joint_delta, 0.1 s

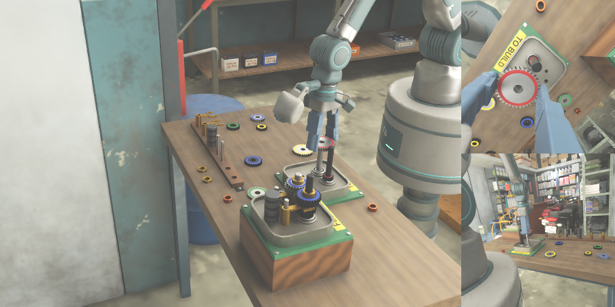R joints -26 28 117 2 28 78, 483 221 929, 10 7 -99, 81 58 12, 68. Torso joints 196. Base. Camera 846 1301 1567, -11 -85 -51, -99 13 0

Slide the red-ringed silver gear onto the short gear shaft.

R500505500502497499492 B500500500
